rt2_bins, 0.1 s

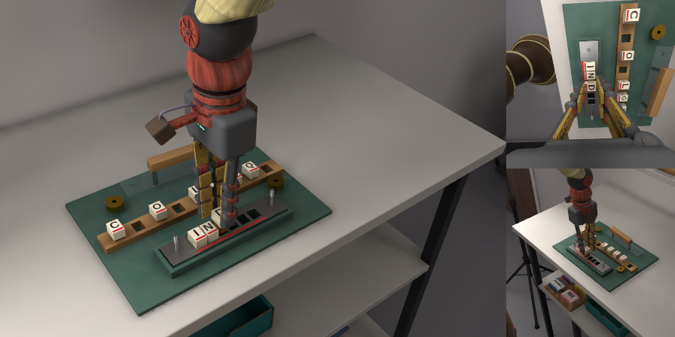R 555 81 70, 0 0 -100, 100 9 0, 23. Camera 69 340 597, 65 -42 -64, -52 -86 3

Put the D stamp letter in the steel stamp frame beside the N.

0 128 128 126 128 128 128 217
